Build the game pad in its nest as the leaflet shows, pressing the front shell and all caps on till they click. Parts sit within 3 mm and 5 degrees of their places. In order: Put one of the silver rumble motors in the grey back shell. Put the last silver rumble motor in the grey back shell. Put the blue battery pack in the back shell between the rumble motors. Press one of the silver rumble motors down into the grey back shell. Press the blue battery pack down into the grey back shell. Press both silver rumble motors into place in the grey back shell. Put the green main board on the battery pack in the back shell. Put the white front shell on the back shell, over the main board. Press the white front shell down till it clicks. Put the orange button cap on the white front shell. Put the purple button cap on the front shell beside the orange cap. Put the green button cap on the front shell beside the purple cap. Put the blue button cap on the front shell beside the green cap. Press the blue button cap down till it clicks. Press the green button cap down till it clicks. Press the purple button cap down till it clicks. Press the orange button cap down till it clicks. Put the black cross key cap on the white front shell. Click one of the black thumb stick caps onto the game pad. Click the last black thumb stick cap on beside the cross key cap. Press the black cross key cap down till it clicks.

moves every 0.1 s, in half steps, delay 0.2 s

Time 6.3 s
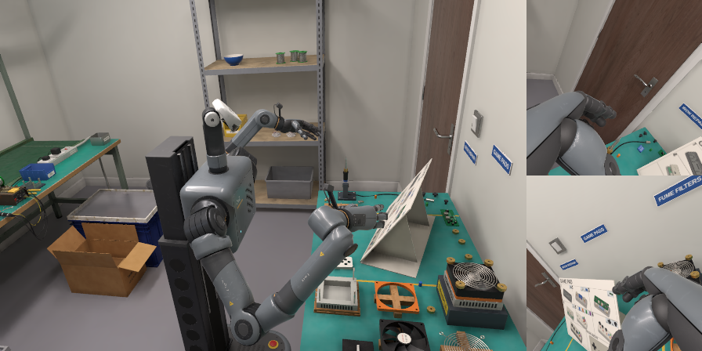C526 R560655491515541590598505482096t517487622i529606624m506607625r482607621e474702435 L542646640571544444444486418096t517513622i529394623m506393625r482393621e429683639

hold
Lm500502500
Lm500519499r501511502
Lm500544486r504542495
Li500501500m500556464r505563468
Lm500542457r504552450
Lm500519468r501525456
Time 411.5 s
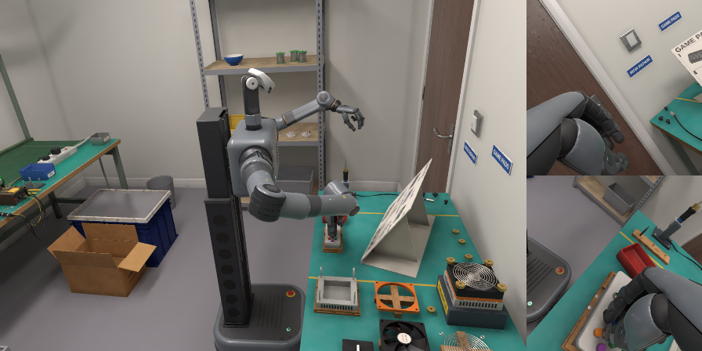C526 R549716552496598480519520596001t517538623i524554624m506556624r486543557e491635480 L605662700534590474418542538013t517468624i525438625m506438625r487460567e492668731

R495502491536500494500t500507498i500498500
R497504490533500493500t501508497
R500506491525500495500t502509497i500497499m500494497
R499506494514500497500
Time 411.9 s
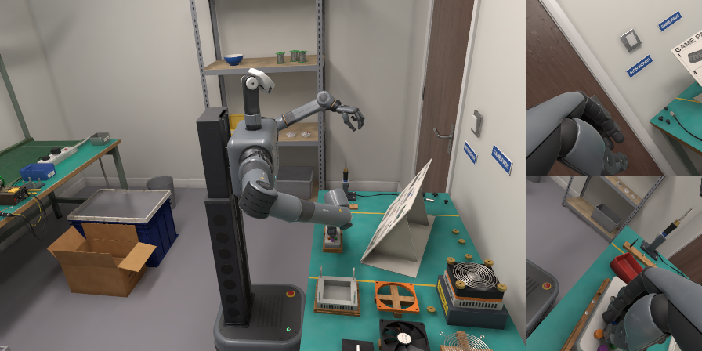C526 R549715551500600502519498598001t516539623i524555624m506556625r486543557e483631480 L605662700534590474418542538013t517468624i525438625m506438625r487460567e492668731

R498506496506500499500
Rt501507498m500493496
hold
R497502499
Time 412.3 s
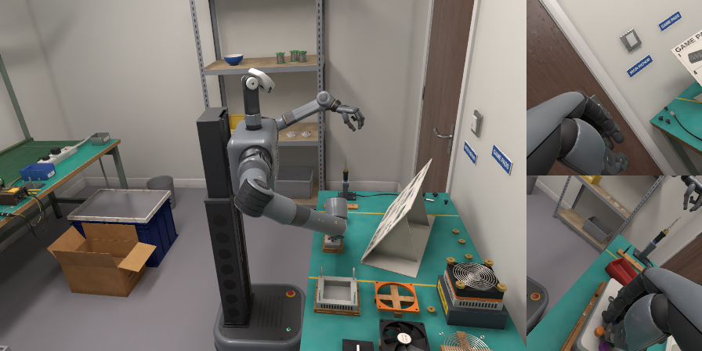C526 R549716551502600508519492598000t517539623i524555624m506557624r486543557e482631481 L605662700534590474418542538013t517468624i525438625m506438625r487460567e492668731

hold
hold
hold
hold
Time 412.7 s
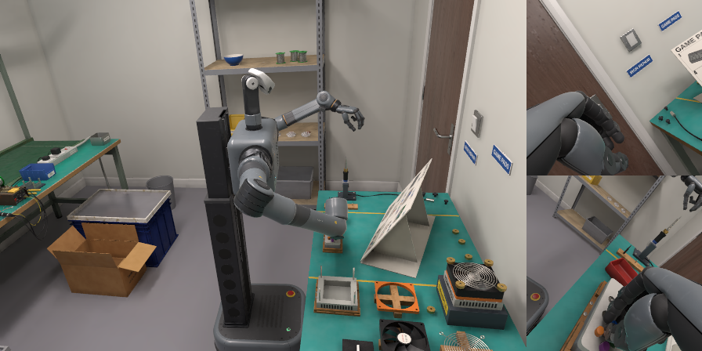C526 R549716551502600508519492598000t516539623i524555624m506556624r486543557e482630481 L605662700534590474418542538013t517468624i525438625m506438625r487460567e492668731

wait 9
R498502496
hold
R498504496
hold
hold
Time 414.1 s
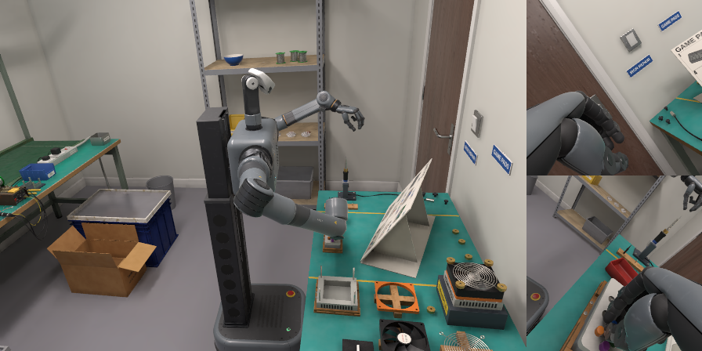C526 R549716550502600508519492598000t517539623i524555624m506557624r486543557e482630481 L605662700534590474418542538013t517468624i525438625m506438625r487460567e492668731

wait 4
Rt501503499i500498499m500496498
R499502498t500501500i500499500m500499500
Rt500499500i500501500m500501500
R502502499t500498500i500502500m500501500
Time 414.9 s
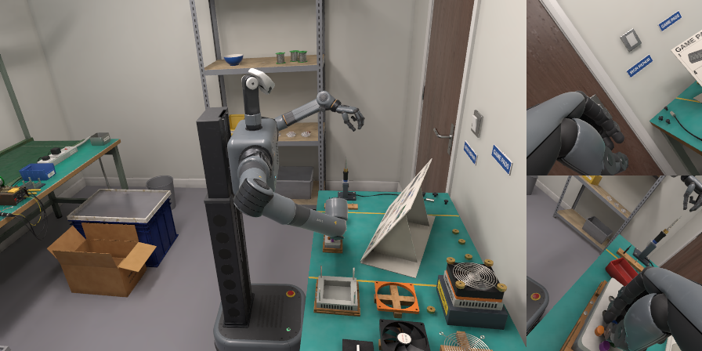C526 R549716550502600508519492598001t517539623i524555624m506557625r486543557e482630481 L605662700534590474418542538013t517468624i525438625m506438625r487460567e492668731

Rt500497500i500502500m500502499
Rt500496500i500503500m500502499
Rt500495500i500503500m500502499
Rt500495501i500503500m500502500
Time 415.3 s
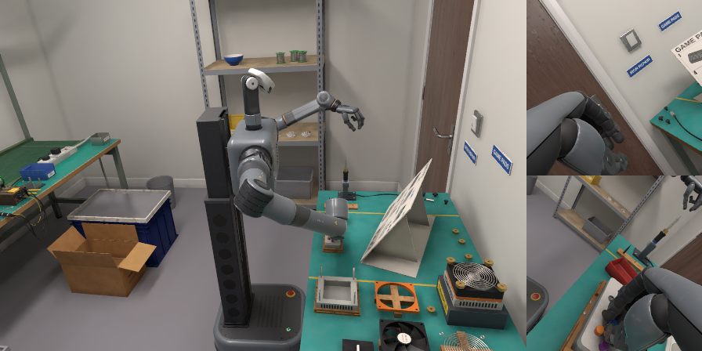C526 R549716550502600508519492598004t517538622i524558625m506560624r486543557e482631481 L605662700534590474418542538013t517468624i525438625m506438625r487460567e492668731

Rt500495501i500501500m500501500
Rt500495501m500499500
Rm500499500
Rt500495501
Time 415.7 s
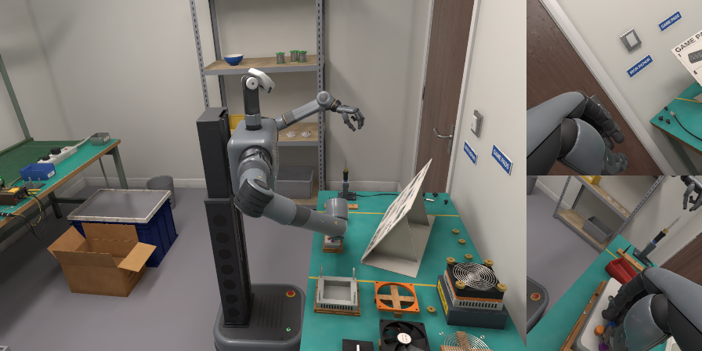C526 R549716550502600508519492598008t516536622i525560625m506561624r486543557e482631481 L605662700534590474418542538013t517468624i525438625m506438625r487460567e492668731

hold
Rt500495502
hold
hold
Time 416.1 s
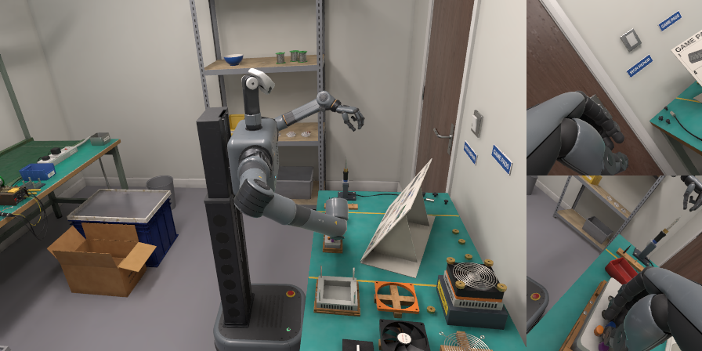C526 R549716550502600508519492598008t516536622i525560625m506561624r486543557e482631481 L605662700534590474418542538013t517468624i525438625m506438625r487460567e492668731

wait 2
Rt500495501
hold
Rt500494501
hold
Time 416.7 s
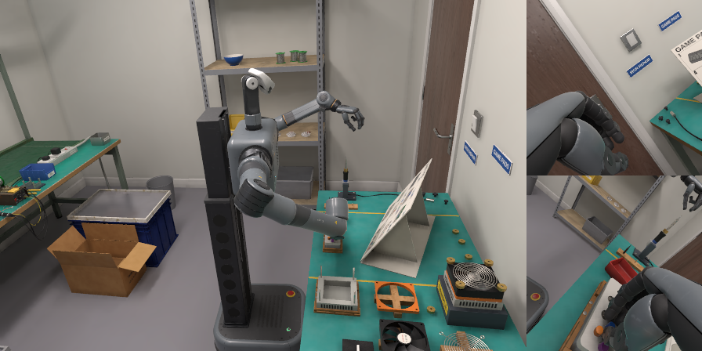C526 R549716550502600508519492598008t516535623i525560625m506561624r486543557e482631481 L605662700534590474418542538013t517468624i525438625m506438625r487460567e492668731

hold
hold
Rt501494502
hold
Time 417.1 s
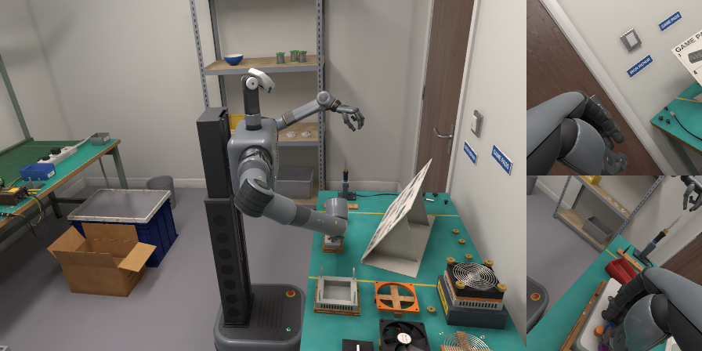C526 R549716550502600508519492598009t516535623i525560625m506561624r486543557e482631481 L605662700534590473418542538013t517468624i525438625m506438625r487460567e492668731

hold
hold
Rt500494501
hold
hold
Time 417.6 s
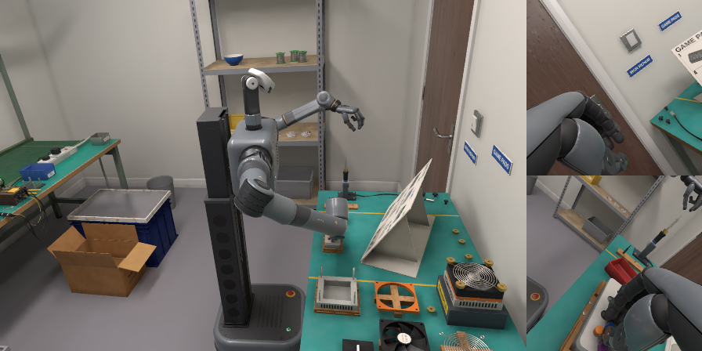C526 R549716550502600508519492598009t517535623i525560625m506561624r486543557e482631481 L605662700534590473418542538013t517468624i525438625m506438625r487460567e492668731

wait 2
R498502496
R498500496
hold
R499498498
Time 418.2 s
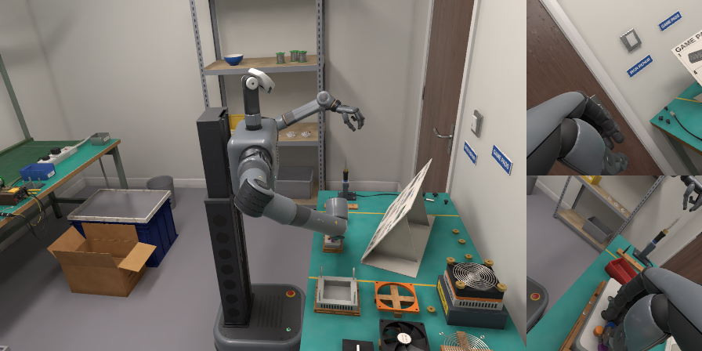C526 R549716550502600508519492598009t517535623i525560625m506561624r486543557e482630481 L605662700534590473418542538013t517468624i525438625m506438625r487460567e492668731

R499496498
hold
R501498497
Rt499495501
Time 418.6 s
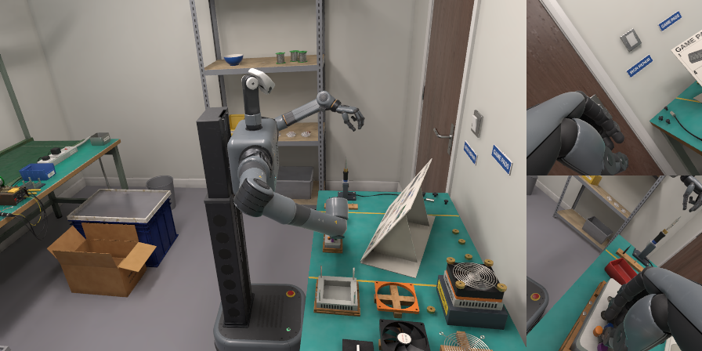C526 R549715550502600508519492598010t517534623i525560624m506561624r486543557e482630481 L605662700534590474418542538013t517468624i525438625m506438625r487460567e492668731

hold
hold
Rt499496501
hold
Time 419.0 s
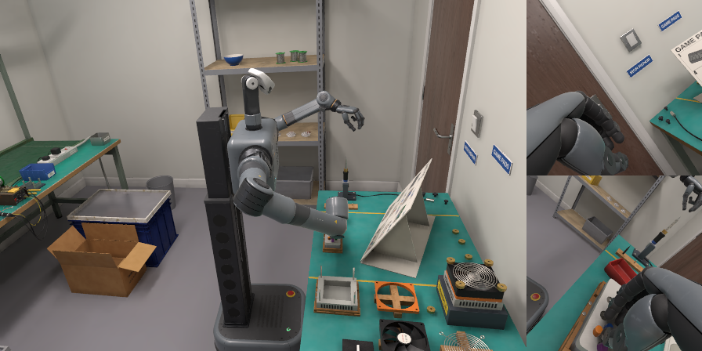C526 R549715550502600508519492598010t517534623i525560625m506561624r486543557e482630481 L605662700534590474418542538013t517468624i525438625m506438625r487460567e492668731

hold
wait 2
Rt498497500
hold
hold
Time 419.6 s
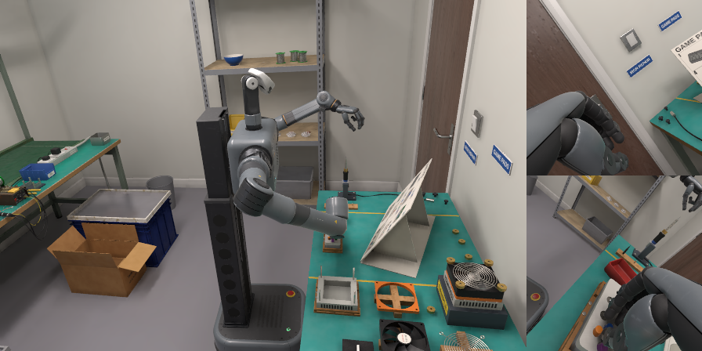C526 R549715550502600508519492598010t517534623i525560625m506561624r486543557e482630481 L605662700534590474418542538013t517468624i525438625m506438625r487460567e492668731

hold
R499494498t499497501
R499486498
R500474500
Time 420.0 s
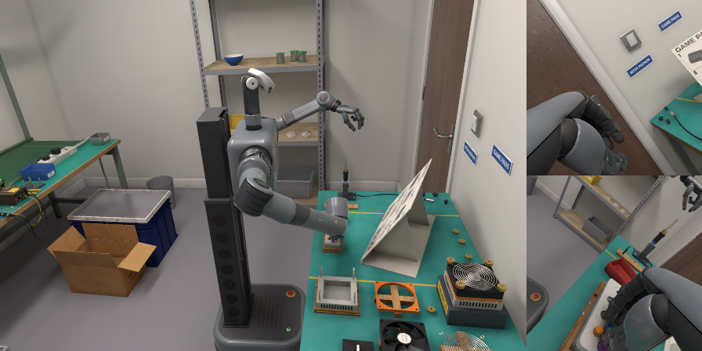C526 R549715550502600508519492598010t516534623i525560625m506561624r486543557e481629481 L605662700534590474418542538013t517468624i525438625m506438625r487460567e492668731

R500464500t501501500i500501500r500499501
R498460501r500499505
R498464501t501501500r500497507
R500478500i500501500r500498507
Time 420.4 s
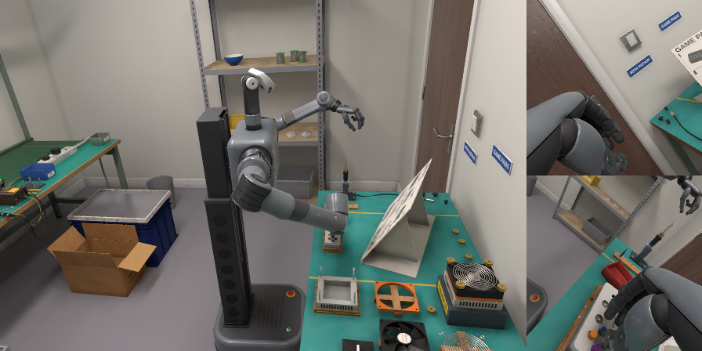C526 R549709550502600508519492598012t516532623i525560624m506561624r486543557e480624482 L605662700534590474418542538013t517468624i525438625m506438625r487460567e492668731

Rr500499505
Rr500500503
Rr500500502
Rt501500500i500501500m500501501
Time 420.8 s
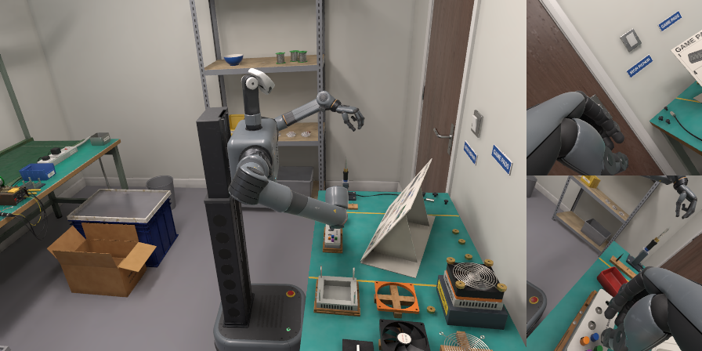C526 R549705550502600508519492598012t516533623i525561624m506561624r487540565e479622483 L605662700534590474418542538013t517468624i525438625m506438625r487460567e492668731

Rt514505500i501514502m500506503r500500502
Rt538521492i504539499m500529506r500499515
Rt549538477i507566483m500559499r499525546
Rt537551462i506561475m500573484r494576546
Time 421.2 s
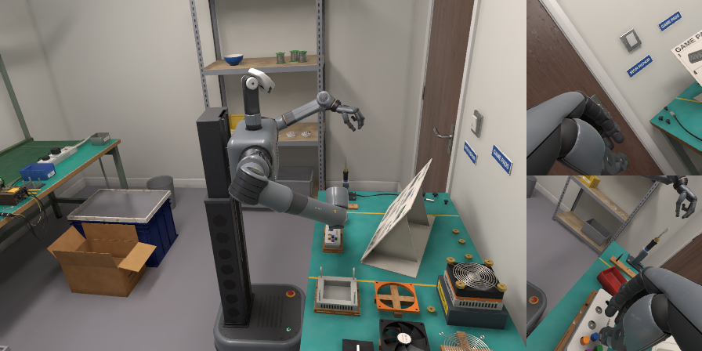C526 R549705550502600508519492598019t532538623i526577626m506570628r487539570e479622483 L605662700534590474418542538013t517468624i525438625m506438625r487460567e492668731

Rt505553458i504537479m500556478r492597518
Rt490536471i502515488m500534477r492581484
Rt491515489i501507494m500510492r497531485
Rt496500501i499494506m500496503r499507494
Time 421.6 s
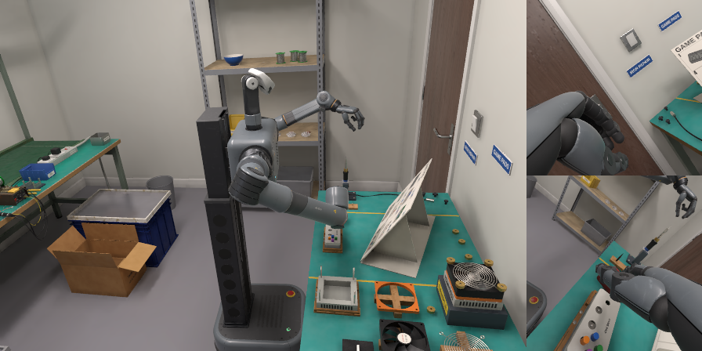C526 R549705550502600508519492598026t563600576i533637602m506647607r479637604e479622483 L605662700534590474418542538013t517468624i525438625m506438625r487460567e492668731

Rt496487509i496463523m500457520r502476514
Rt488473512i493430527m500413503r506433513
Rt477461508i492418513m500409467r508408480
Rt469457498i495443501m500441450r506428454
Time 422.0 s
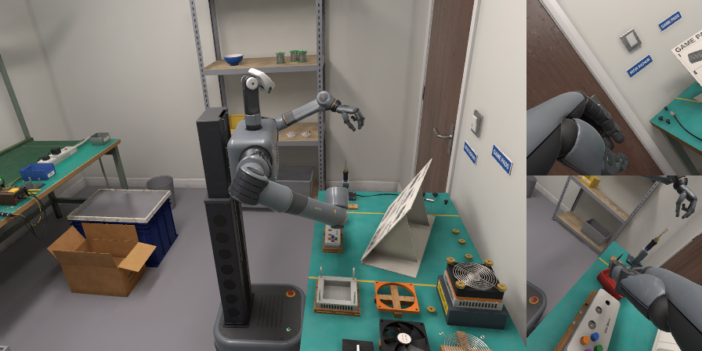C526 R549705550502600508519492598000t557590584i529605624m506603626r482611617e479622483 L605662700534590474418542538013t517468624i525438625m506438625r487460567e492668731

Rt474468494i498473496r502468453
Rt485482494i500494498
Rt491492497i500504501m500499496r500500492
R500498500502500499500t492495497i501506502r500500497
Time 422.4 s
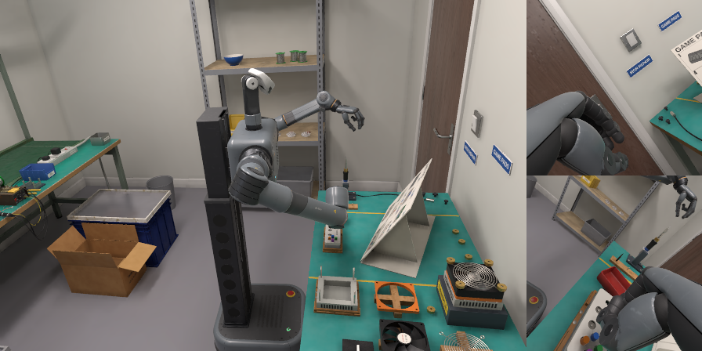C526 R549705550502600508519492598000t535548586i523538620m506544576r487540569e479622483 L605662700534590474418542538013t517468624i525438625m506438625r487460567e492668731

R502486499507500501500t492496496i501509504
R500476496513500502500t493496497
R501476493519502501500t493496496
R501484490524502503500t494495497i501512504
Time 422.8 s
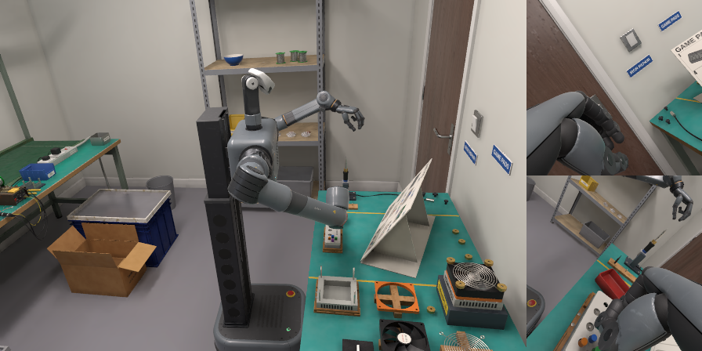C526 R549702550501599513519487597000t535547586i522535618m506544575r487540567e478620483 L605662700534590474418542538013t517468624i525438625m506438625r487460567e492668731

R503494489530502504500t494495496i501512504
R505502488533502502500t494494497i501513505
R505506488533504502500t495494496i501514506
R503508489531504503500t495493497
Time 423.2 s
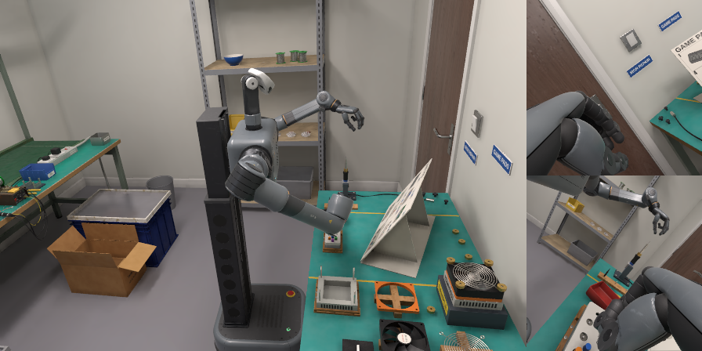C526 R550700548500594533521467592000t535546585i522535618m506544575r487540567e477620483 L605662700534590474418542538013t517468624i525438625m506438625r487460567e492668731

R501512490528504501500
R501518493523504501500t496493496i501515506
R502526495515502503500t494494497
R503526496508500502500t494494496
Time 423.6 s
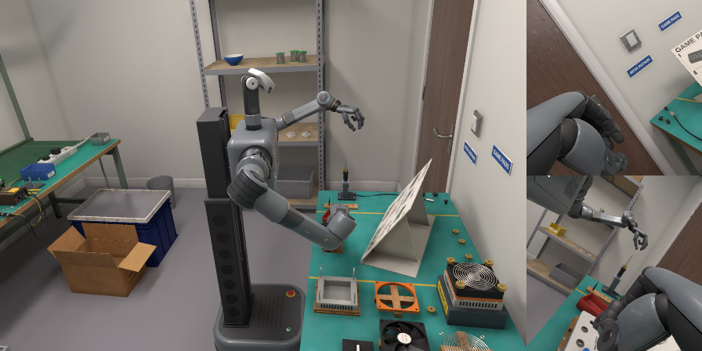C526 R550703546500585552524449583000t536545585i522535618m506544575r487540567e478626482 L605662700534590474418542538013t517468624i525438625m506438625r487460567e492668731

R500516500504500500500t496494497
Rt496494496
R498500501t494495497
Rt494494496
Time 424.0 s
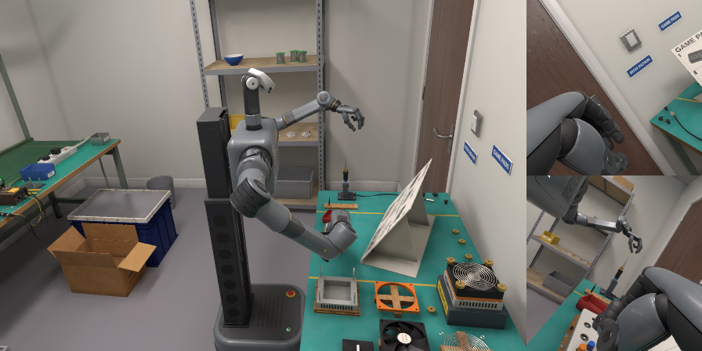C526 R550706546500583556525446580000t536544585i522535618m506544575r487540567e479630481 L605662700534590474418542538013t517468624i525438625m506438625r487460567e492668731

Rt501495497i501517507
Rt505496496
Rt504497496i501516506
Rt504501498
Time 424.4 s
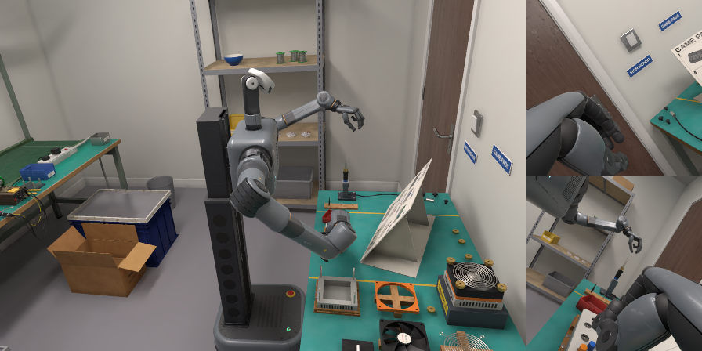C526 R550706546500583556525446580000t537541582i523544623m506544575r487540567e479630481 L605662700534590474418542538013t517468624i525438625m506438625r487460567e492668731

Rt503502499i500503501
Rt503502499i500503501
Ri500502501
hold
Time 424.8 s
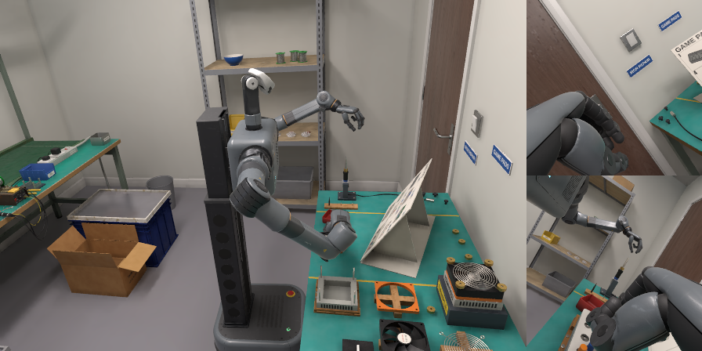C526 R550706546500583556525446580000t542542580i523547624m506544575r487540567e479630481 L605662700534590474418542538013t517468624i525438625m506438625r487460567e492668731

Rt500501500
hold
Rt499502500
Rt499501500i500499500
hold
Rt493500501i500498499
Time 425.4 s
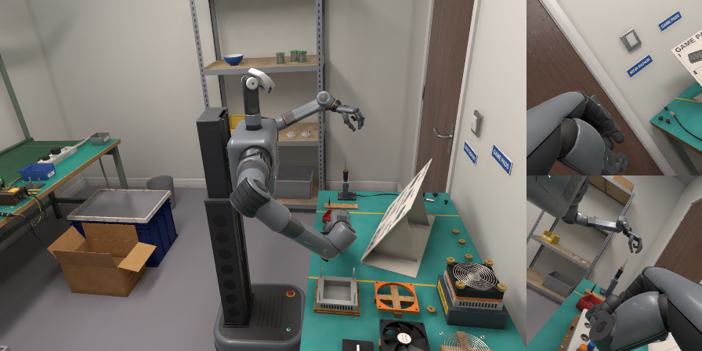C526 R550706546500583556525446580000t542544580i524548624m506544575r487540567e479630481 L605662700534590474418542538013t517468624i525438625m506438625r487460567e492668731

Rt483500501
hold
Ri500502501
Ri500502501
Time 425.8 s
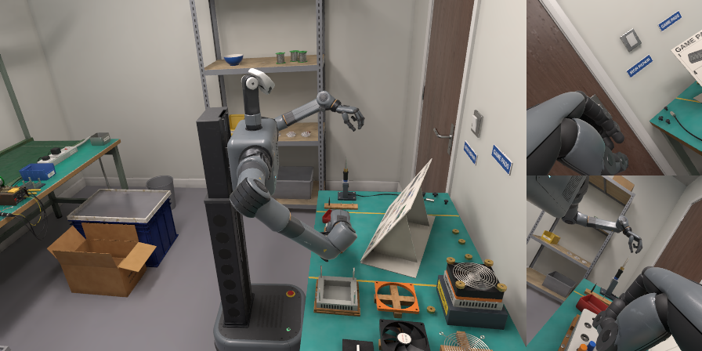C526 R550706546500583556525446580000t527542582i523546623m506544575r487540567e479630481 L605662700534590474418542538013t517468624i525438625m506438625r487460567e492668731

hold
Rt499501499i500501500
Rt499501499i500499500
hold
R500500500498500501500t499501500
R501502502493500499500t499501500
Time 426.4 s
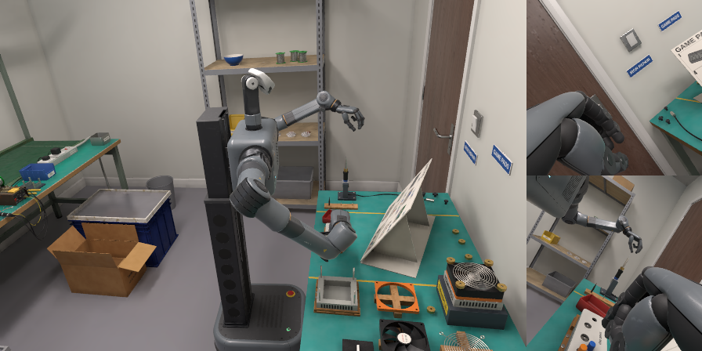C526 R550706546500583556525446580000t525543581i523547624m506544575r487540567e479630481 L605662700534590474418542538013t517468624i525438625m506438625r487460567e492668731

R502502504486500499500
R501504506481498499500
R501506506478498501500
R502508508475498500500
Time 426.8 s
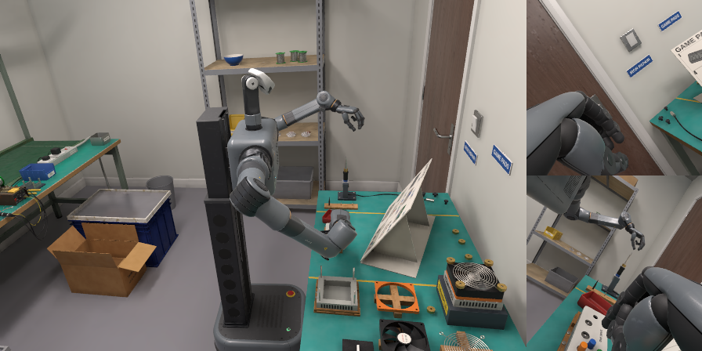C526 R550707547500587550524452584000t524544581i523547624m506544575r487540567e479629481 L605662700534590474418542538013t517468624i525438625m506438625r487460567e492668731

R502508508475498500500
R499508507475498500500
R499508507475498500500
R500510509475498500500
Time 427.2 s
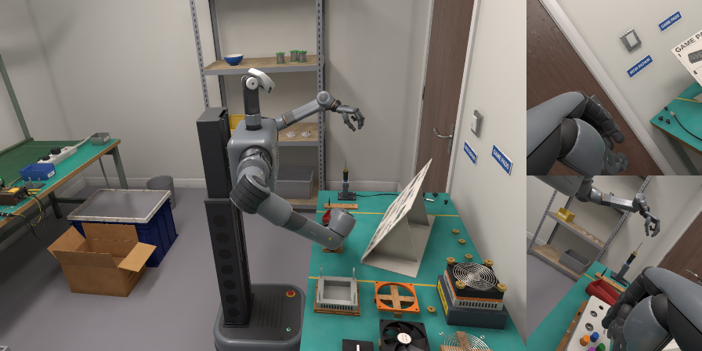C526 R551709548499594534523468592000t524544581i523547624m506544575r487540567e480627481 L605662700534590474418542538013t517468624i525438625m506438625r487460567e492668731

R502510508478498501500
R502516504484498500500
R501522502491498500500
R500516500
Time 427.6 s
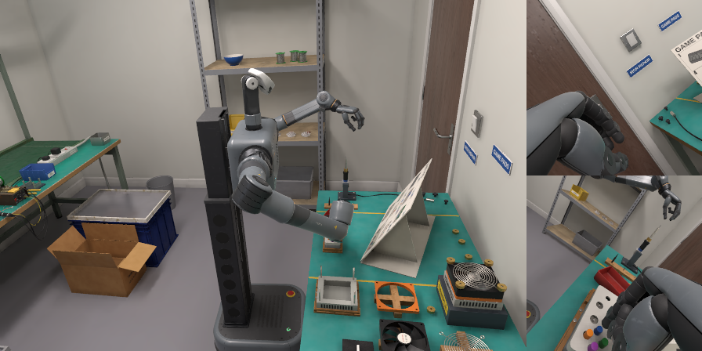C526 R551711549498599517522484596000t524544581i523547624m506544575r487540567e482629481 L605662700534590474418542538013t517468624i525438625m506438625r487460567e492668731

hold
hold
R498500501
hold
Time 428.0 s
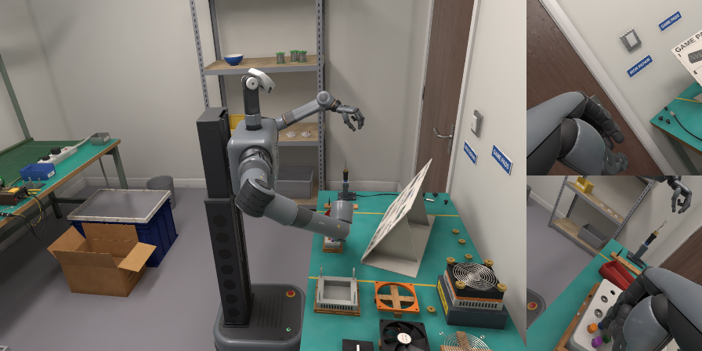C526 R551714549498599515521486597000t524544581i523547624m506544575r487540567e483630481 L605662700534590474418542538013t517468624i525438625m506438625r487460567e492668731

hold
R500506500
R499512503
R499516503
R499520498
Ri500501500
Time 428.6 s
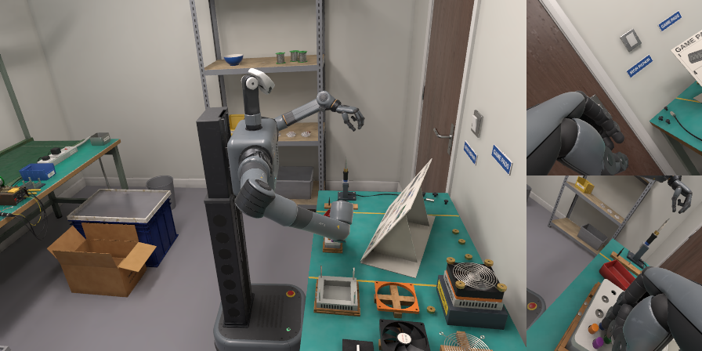C526 R551715549498599515521486597000t524544581i523545623m506544575r487540567e483631480 L605662700534590473418542538013t517468624i525438625m506438625r487460567e492668731

Ri500502501
Ri500501501
hold
R499520494i500503501
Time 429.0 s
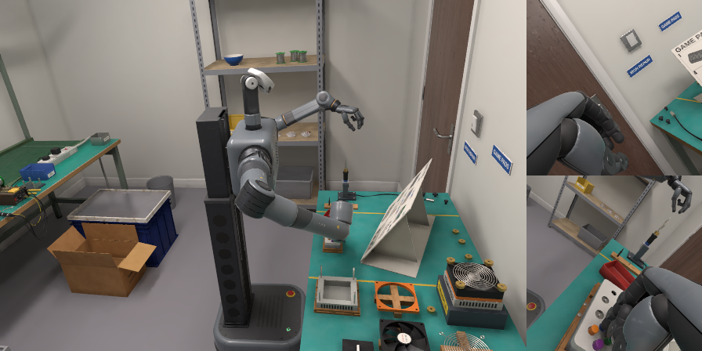C526 R551715550498599515521486597000t524544581i523544623m506544575r487540567e483632480 L605662700534590473418543538013t517468624i525438625m506438625r487460567e492668731

R499526494
R499532494
hold
hold
R499532489i500505502
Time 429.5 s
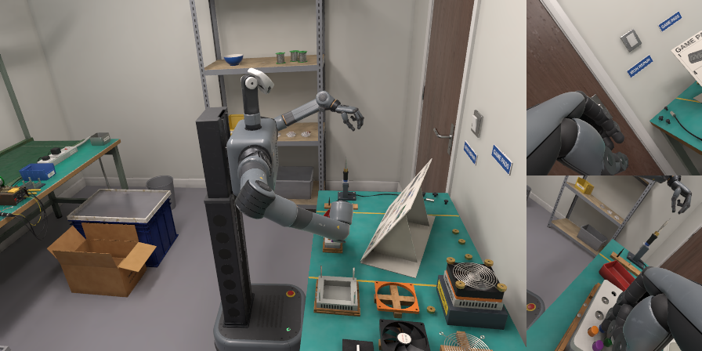C526 R551715550498599515521485597000t524544581i523543622m506544575r487540567e484632480 L604662700534590473418543538013t517468624i525438625m506438625r487460567e492668731

Ri500506502
hold
R499522489i501506503
R498504492i501508503
R503494489i501508503
R513486482i500505501
